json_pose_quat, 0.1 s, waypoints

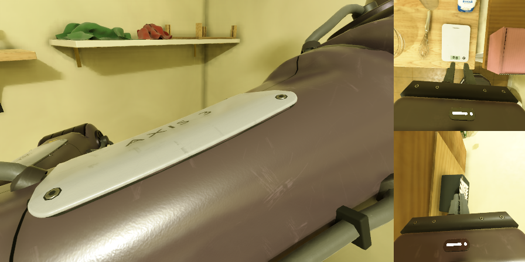R 722 -155 980, 82 49 -31, 27 16 95, 2. L 491 344 1045, 34 -2 -94, -1 -100 2, 20. Base. Camera 72 444 1472, 64 -65 -41, -71 -70 0
{"right": {"position": [0.722, -0.155, 0.980], "rotation": [0.289, 0.400, 0.705, 0.510], "gripper": 0.002}, "left": {"position": [0.491, 0.344, 1.045], "rotation": [0.010, 0.985, -0.001, 0.173], "gripper": 0.020}, "base": [0.000, 0.000, 0.000]}

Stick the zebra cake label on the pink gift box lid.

{"right": {"position": [0.729, -0.155, 1.014], "rotation": [0.288, 0.401, 0.709, 0.505], "gripper": 0.000}, "left": {"position": [0.491, 0.343, 1.045], "rotation": [0.009, 0.984, -0.002, 0.177]}}
